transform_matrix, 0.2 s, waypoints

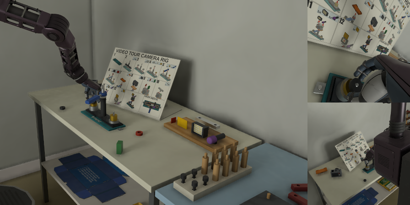R 534 -216 67, 0 -1 -100, 91 -42 0, 33, tips 13 16 104, 20 62 106, 5 62 105, -8 33 55, -18 33 49. Base. Camera -222 -1622 636, 59 73 -34, 79 -62 3
matrix: 0.417 0.909 -0.003 0.534 0.909 -0.417 -0.010 -0.216 -0.010 0.001 -1.000 0.067; gripper: 0.033; thumb: 0.013 0.016 0.104; index: 0.020 0.062 0.106; middle: 0.005 0.062 0.105; ring: -0.008 0.033 0.055; little: -0.018 0.033 0.049
base: 0.000 0.000 0.000

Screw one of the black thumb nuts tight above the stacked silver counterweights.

matrix: 0.024 1.000 -0.003 0.534 1.000 -0.024 -0.005 -0.218 -0.005 -0.003 -1.000 0.067; thumb: 0.013 0.017 0.104; index: 0.020 0.060 0.106; middle: 0.005 0.061 0.105; little: -0.017 0.033 0.050
